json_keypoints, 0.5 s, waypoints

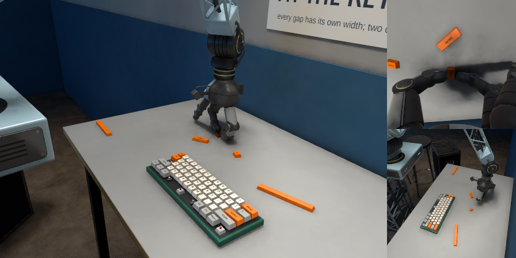R 692 -7 9, 0 0 -100, 29 96 0, 19, tips 0 -23 158, 30 125 157, 0 20 160, -30 124 157. Camera 46 -631 437, 59 69 -42, 76 -65 1
{"arm": {"points": [692.6, -7.5, 129.2, 686.3, -26.3, 9.2, 697.9, 11.4, 9.2], "thumb": [0.0, -22.6, 157.9], "index": [30.3, 125.0, 156.5], "middle": [0.0, 20.2, 159.8], "ring": [-30.3, 124.3, 157.2]}}

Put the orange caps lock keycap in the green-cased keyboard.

{"arm": {"points": [692.5, -7.7, 121.2, 686.5, -26.6, 1.2, 698.1, 11.3, 1.2], "thumb": [0.0, -23.0, 158.5], "index": [30.3, 125.1, 156.5], "middle": [0.0, 20.4, 159.6], "ring": [-30.3, 124.6, 156.9]}}
